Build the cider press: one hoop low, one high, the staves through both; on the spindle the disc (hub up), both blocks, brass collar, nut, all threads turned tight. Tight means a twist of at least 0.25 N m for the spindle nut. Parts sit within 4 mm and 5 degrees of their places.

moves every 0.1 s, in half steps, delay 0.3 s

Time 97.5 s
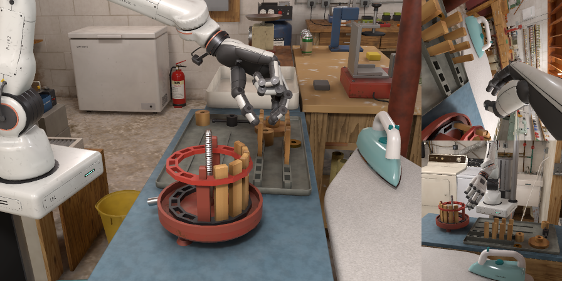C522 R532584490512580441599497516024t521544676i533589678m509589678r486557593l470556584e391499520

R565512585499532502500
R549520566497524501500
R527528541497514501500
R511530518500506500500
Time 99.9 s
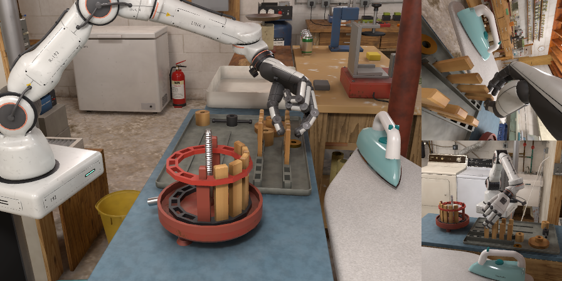C522 R552603517488579440598500480024t521544676i533589678m509589678r486557593l470556584e429520535

Rt500503500i500496500m500495500
Ri500496500m500495500
Rt500503500i500496500m500495500
Rt500498500i500496500m500500499
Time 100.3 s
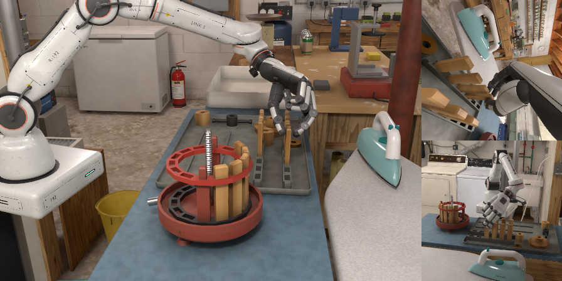C522 R552603517488579440598500480014t521548676i533584678m509583678r486557593l470556584e429520535

Ri500495500m500501499
Ri500495500m500501500
Ri500495500
Rt501505499i500500499m500499499
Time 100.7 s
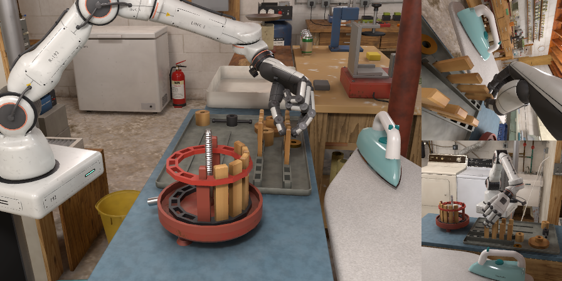C522 R552603517488579440598500480011t521548677i533579678m509580678r486557593l470556584e429520535

Rt501510497i499499498m500497498r500500497l501500497
Rt501514497i499497498m499496498r500500496l501501496
R496496498t501510497i499495498r500500496
R496486500t501509498i499494498r500500496l501501496
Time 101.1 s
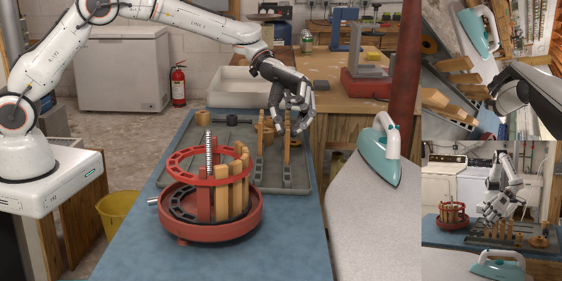C522 R552603517488579440598500480011t521546676i534576678m509580678r486557593l470556584e429520535

R496474500t501508498m500495498r500500496
R498470499r500501496l500501497
R498474499r500501496l500501497
R496482498
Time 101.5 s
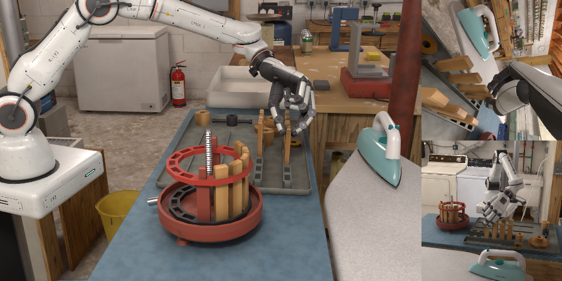C522 R552601518488579440598500480008t521550676i534578678m508580677r486557588l470557579e428519535

Rm500496498r499501496l500501497
hold
Rr499501497l500501497
R498494499
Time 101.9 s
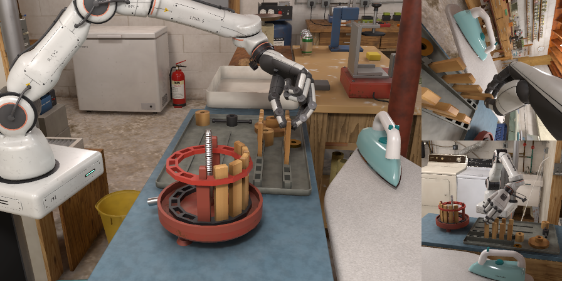C522 R552597518488579440598500480008t521550676i534578678m509580677r486558583l470558575e427519535

R498474499r500502499
R495454498500498500500
R483450488500490500500
R470460473500482500500
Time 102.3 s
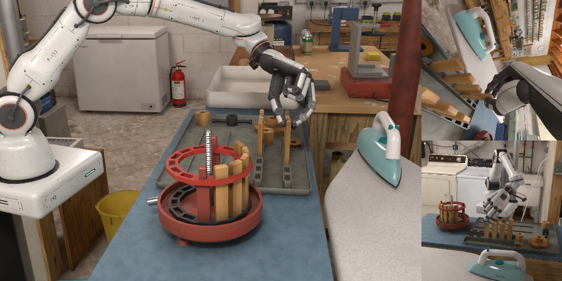C522 R552596517488579440598500480008t521550676i534578678m509580677r486559580l469559572e427519535

R456462458500474500500
R446460451501466498500
R440458448501464498500
R439460446503462499500
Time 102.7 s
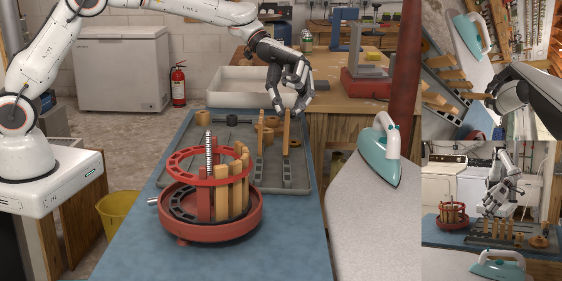C522 R548587514494579439599500490008t521550676i534578678m509580677r486560580l469559572e417510530

R440460444502462501500
R444460446502464501500
R449464453502470501500
R458470461502476501500
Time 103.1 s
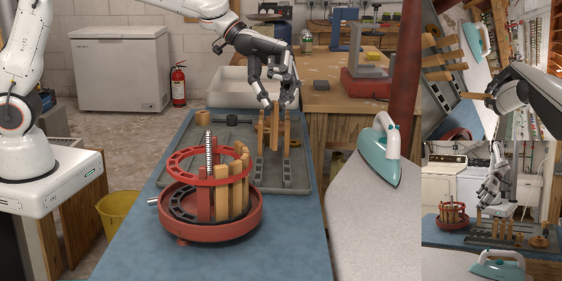C522 R538580504510579439599499515008t521550676i534578678m509580677r486560580l469559572e400501524

R465476466504478502500
R467476467502478501500
R467476465502478501500
R467476467501480503500
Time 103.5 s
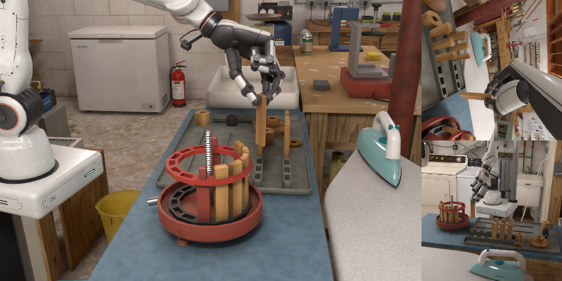C522 R528572493525579444592499540008t521550676i534578678m509580677r486560580l469559572e381497520

R467476467501480503500
R463474465502476501500
R462474463502474501500
R461472460502474501500
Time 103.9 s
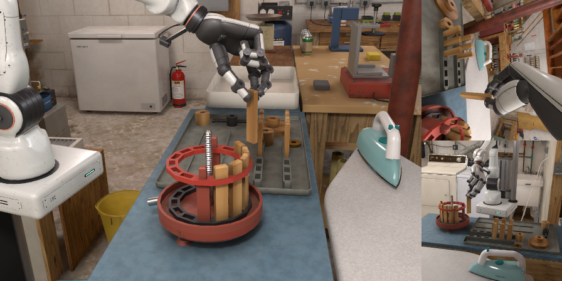C522 R522567486534579448584499554008t521550676i534578678m509580677r486560580l469559572e374496520

R457468454502470501500
R457470454502470501500
R467490465501478503500
R481514480501488503500
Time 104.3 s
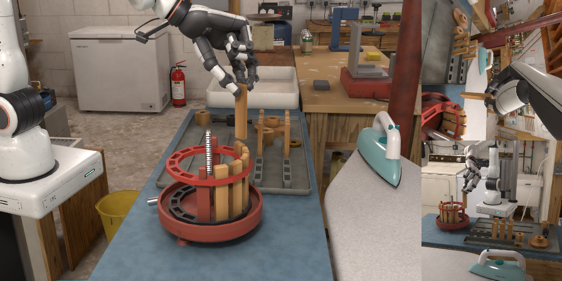C522 R514561478544579457571499570008t521550676i534578678m509580677r486560580l469559572e370496520

R493524490501496503500
R497522497
R500512500
hold
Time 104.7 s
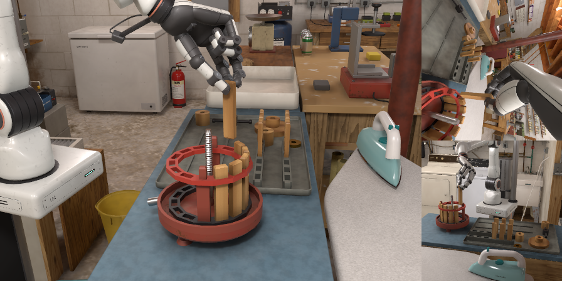C522 R508560472550578464560498580008t521550676i534578678m509580677r486560580l469559572e372496519

R497500501
hold
hold
R497504501500502500500
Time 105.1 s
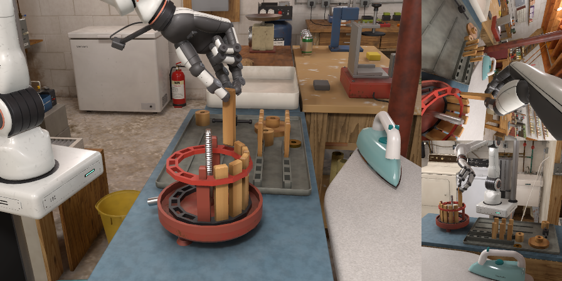C522 R509563472549579464561499580008t521550676i534578678m509580677r486560580l469559572e372496519

R496512500503504499500
R496516500
R496516498
R497510501
hold
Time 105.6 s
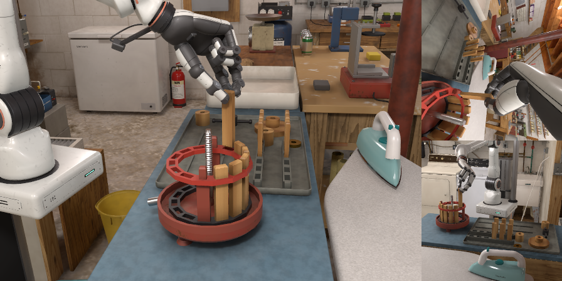C522 R508564472549579464562498579008t521550676i534578678m509580677r486560580l469559572e372496519

R498498499
hold
R498500499
hold
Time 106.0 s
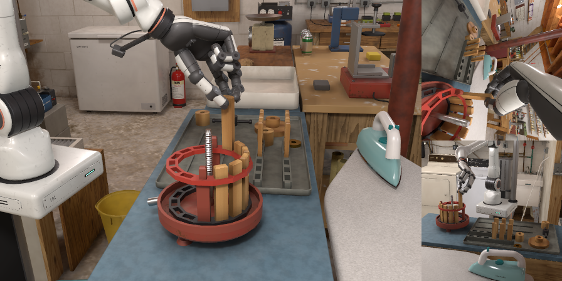C522 R508567472549579464562498578008t521550676i534578678m509579677r486560580l469559572e372496519

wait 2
R500524500
R500552500
R500572500
R498576499498498499500
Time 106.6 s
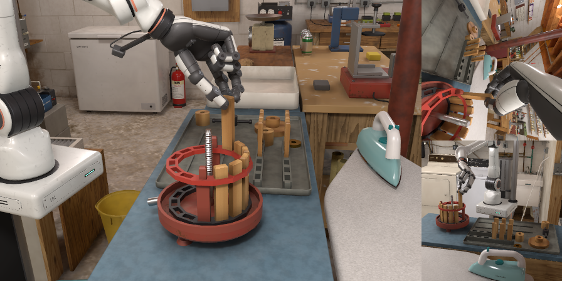C522 R508569472549579464562498578008t521550676i534578678m509579677r486560580l469559572e373496519

R497566501
R497552501
R497532501
R498520499t500507498i499496499m500497499
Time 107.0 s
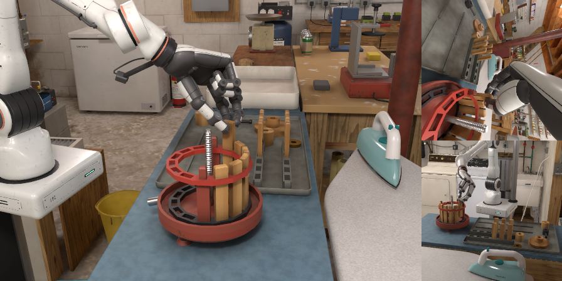C522 R508585472549579464561498579008t521550676i534578678m509579677r486560580l469559572e376496517

R498508499t500502500i500499500m500499500
Rt500499500i500501500m500501500
Rt500499500i500501500
Rt500498500i500502500m500502500
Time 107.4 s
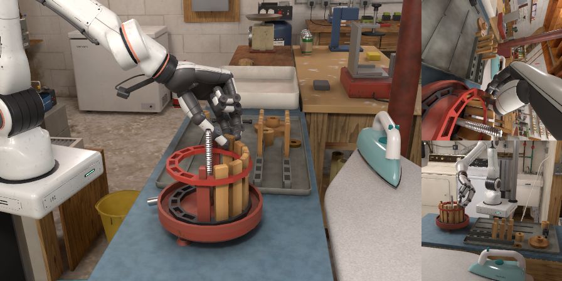C522 R508590472549579464561498579008t521549676i534578678m509580677r486560580l469559572e378497516

Rt500498500i500503500m500503500
Rt500496500i500506500m500506500r500499502l500499502
Rt500498500i500507500r500498506
Rm500504500r500499505l501497507
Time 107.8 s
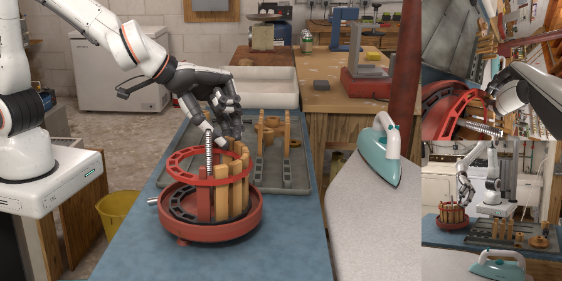C522 R508590472549579464561498579013t521547676i534581678m509582677r486560580l469559572e378497516

Ri500503500r500498509l501498505
Rm500501501l501497505
Rr500499506l501498504
hold
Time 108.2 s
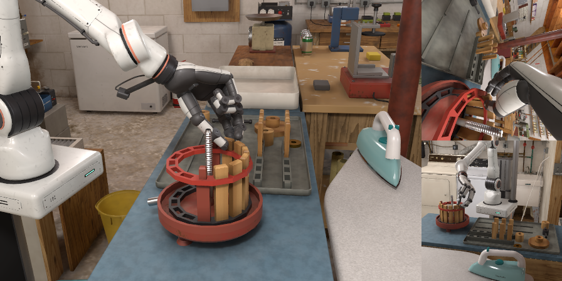C522 R508590472549579464561498579022t521545676i534587678m509588677r486558587l469556578e378497516

Rr500500502l501500502
Rl500501502
hold
Rl500501502
R497494501
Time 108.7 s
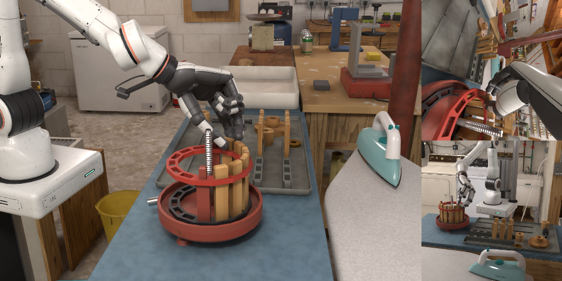C522 R508590472549579464561498579022t521545676i534588678m509588678r486557593l470555583e378497516

R497474501
R499452502
R502452505500504500500
R507464514502508501500t500499500i500501500m500501500
R514482533502516501500
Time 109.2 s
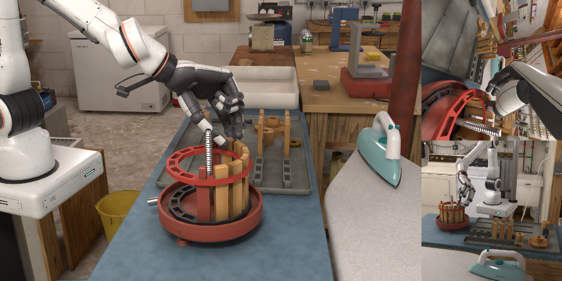C522 R508588472549579464561498579022t521545676i534588678m509588678r486557594l470555585e377496516

R520500547501524503500
R523506555502528501500
R521504549502526501500
R519504546502522501500
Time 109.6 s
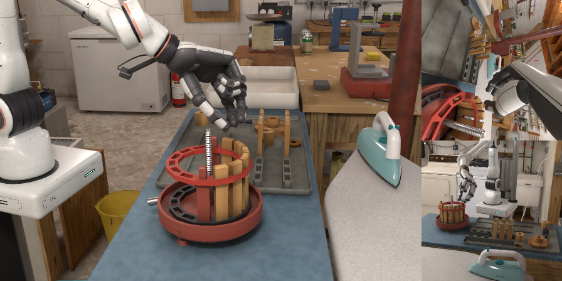C522 R510581477545580460568498573024t521544676i534589678m509589678r486557594l470555585e373496519

R518502541503518499500
R514502533501516498500
R513502530501516498500
R514502531503516499500
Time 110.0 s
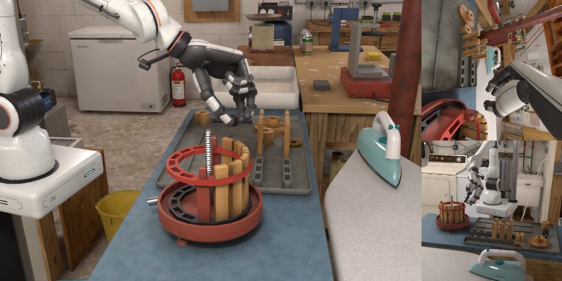C522 R514582486536581454580499560024t521544676i534589678m509589678r486557594l470555585e372496520

R514502531502516501500
R514502531502516501500
R514502531501516498500
R514502531501516498500
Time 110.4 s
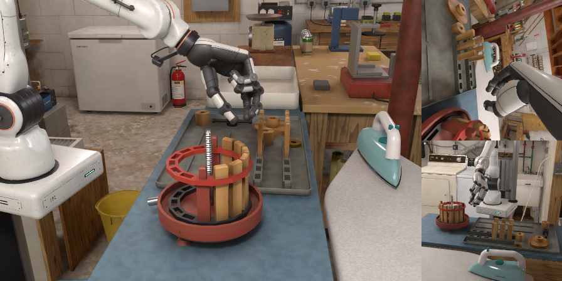C522 R518583493529582450588498548024t521544676i534589678m509589678r486557594l470555585e375496520

R515502535502518501500
R521504545502524501500
R528506555502530501500
R533504563502534501500
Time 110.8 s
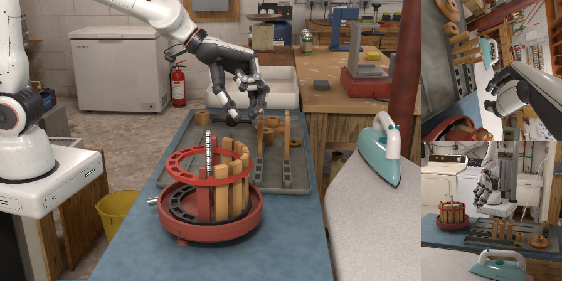C522 R521584500524582448592498539024t521544676i534589678m509589678r486557594l470555585e378496520

R534506566502534501500
R534506566502534501500
R533508563502534501500
R530508560502532501500
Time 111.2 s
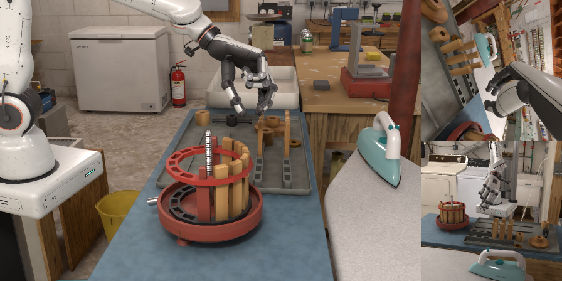C522 R526585513509584446599499515024t521544676i534589678m509589678r486557594l470555585e392499525

R527510556502530501500
R519518540502522501500
R510528522502512501500
R501528507
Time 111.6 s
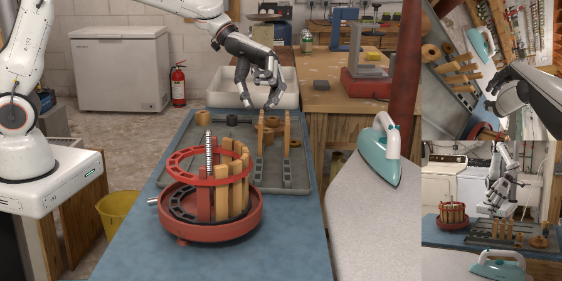C522 R533587527494585447599500489024t521544676i534589678m509589678r486557594l470555585e408506533

R497520501
R496512498
R498504499
hold
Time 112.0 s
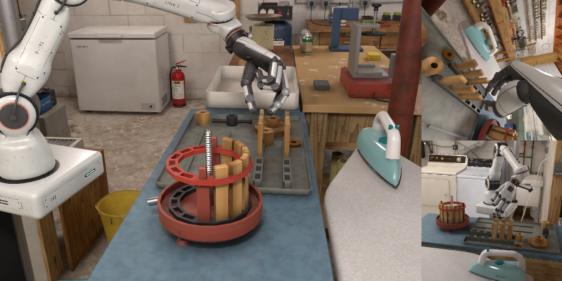C522 R535593531489585448598501481024t521544676i534589678m509589678r486557594l470555585e413509535

hold
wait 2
R496518498501502498500
R496538498501504498500
R496542498
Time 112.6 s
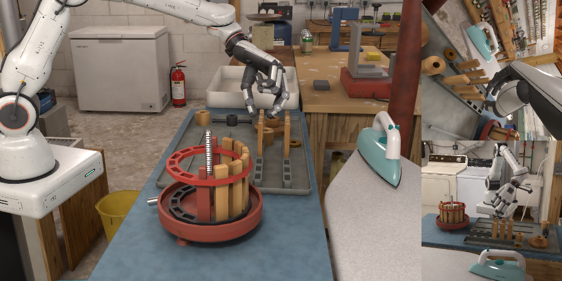C522 R535594532490585448598501481024t521544676i534589678m509589678r486557594l470555585e413509535

R498530499
R498514499
hold
hold
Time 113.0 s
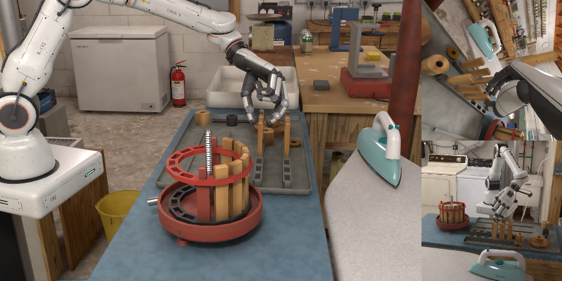C522 R535601531489585449598500479024t521544676i534589678m509589678r486557594l470555585e415510536

Rt500503500i500497500m500496500
Rt500505500i500495500m500494500
Ri500495500m500494500
Rt500504500i500495500m500494500
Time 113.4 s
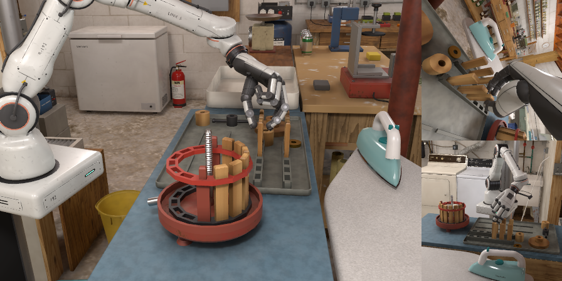C522 R535603531489585449598500479023t521544676i534588678m509588678r486557594l470555585e415510536

Rt500504500i500495500m500494500
Rt500504500i500494500m500494499
Rt500499500i500494500m500499499
Rt500502500i500499500m499498499
